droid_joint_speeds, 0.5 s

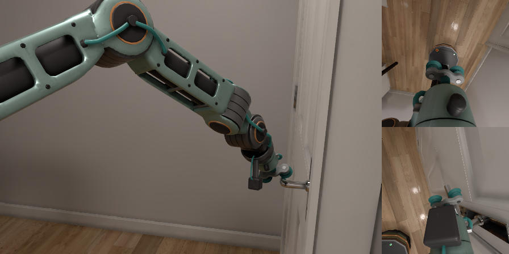R joints 117 25 -30 70 -13 -2 -32, 655 -671 1001, 55 -38 -74, 0 -89 45, 40. L joints 152 10 50 110 45 -49 8, 444 79 1198, 0 0 -100, 0 -100 0, 40. Torso joints 728. Camera -153 -653 1375, 93 22 -31, 23 -97 -1

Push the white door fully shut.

[0.17, -0.07, -0.05, 0.10, 0.01, -0.07, 0.00, 0.00, 0.00, 0.00, 0.00, 0.00, 0.00, 0.00, 0.00, 0.00, 0.000]
